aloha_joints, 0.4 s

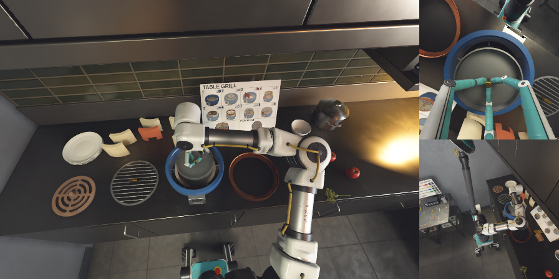R joints 125 22 -88 104 117 -95 -6, 528 22 1052, 0 0 -100, 0 100 0, 9, tips 0 -13 198, 9 4 198, -8 5 197. Torso joints 246. Base. Head -6 56. Camera 168 -11 1757, 55 -5 -83, -10 -100 0
[2.177, 0.385, -1.545, 1.820, 2.037, -1.655, -0.109, 0.05, 0.000, -0.013, 0.198, 0.009, 0.004, 0.198, -0.008, 0.005, 0.197, 0.246, 0.000, 0.000, 0.000, -0.100, 0.980]

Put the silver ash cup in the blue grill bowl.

[2.150, 0.378, -1.556, 1.821, 2.018, -1.637, -0.109, 0.21, 0.000, 0.015, 0.186, -0.023, -0.019, 0.179, 0.024, -0.019, 0.177, 0.246, 0.000, 0.000, 0.000, -0.098, 0.978]
